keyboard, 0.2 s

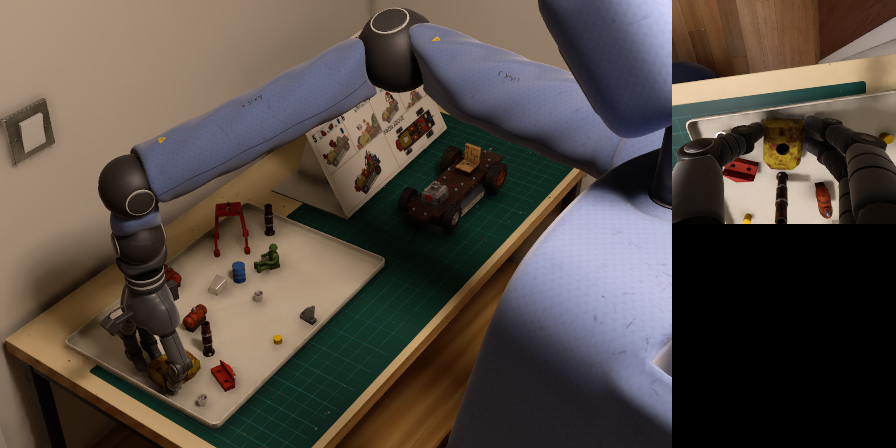R -295 1114 1121, 1 100 -1, -69 1 72, 50, tips 0 -37 177, 15 35 178, -15 36 178. Base. Camera 1151, -1 59 80, 100 1 0

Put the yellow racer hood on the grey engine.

> d1 r14 w1 q1 x16 thumb 0 5 -2 index 0 -4 -1 middle 0 -3 -1
